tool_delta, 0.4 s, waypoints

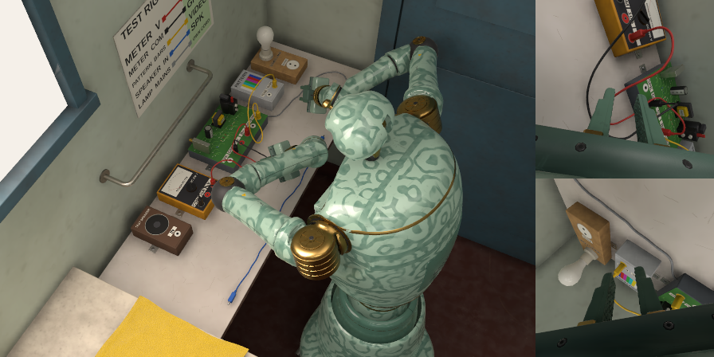R 69 1566 1406, -42 62 66, -10 69 -72, 26. L -71 1573 1112, -74 64 19, -31 -58 75, 26. Base. Camera 1684, -3 82 56, 100 3 0

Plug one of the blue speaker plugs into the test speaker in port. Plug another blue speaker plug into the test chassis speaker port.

R499519476495522467500 L545457498524503570500 B500500500
